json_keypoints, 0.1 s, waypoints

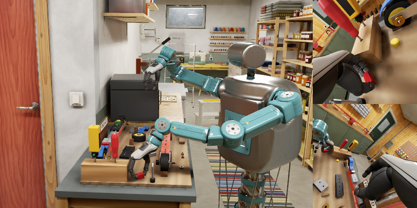R 460 -307 1217, 17 5 -98, 95 26 18, 21, tips 15 22 125, 15 72 126, 6 44 74. L 673 31 918, 0 0 -100, -100 -7 0, 28, tips 15 -26 124, 24 -68 125, 6 -68 125. Base. Camera 1207 1203 1495, -45 -87 -21, -89 46 1
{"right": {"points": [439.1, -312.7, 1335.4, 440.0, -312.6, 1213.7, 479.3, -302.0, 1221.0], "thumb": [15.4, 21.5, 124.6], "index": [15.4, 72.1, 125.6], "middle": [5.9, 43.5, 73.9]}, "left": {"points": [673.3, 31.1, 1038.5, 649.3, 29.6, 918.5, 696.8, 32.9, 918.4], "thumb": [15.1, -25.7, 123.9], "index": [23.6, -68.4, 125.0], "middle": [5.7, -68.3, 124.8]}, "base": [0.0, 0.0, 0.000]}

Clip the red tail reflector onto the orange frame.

{"right": {"points": [439.0, -312.7, 1335.5, 439.9, -312.6, 1213.7, 479.3, -301.9, 1221.1], "thumb": [15.6, 21.3, 124.6], "index": [15.3, 72.6, 124.7], "middle": [5.7, 43.8, 73.6]}, "left": {"points": [670.0, 28.4, 1073.2, 653.6, 27.6, 953.3, 686.2, 29.5, 953.2], "thumb": [19.1, -61.8, 108.9], "index": [21.6, -50.5, 119.9], "middle": [5.3, -51.4, 118.3]}, "base": [0.0, 0.2, 0.000]}
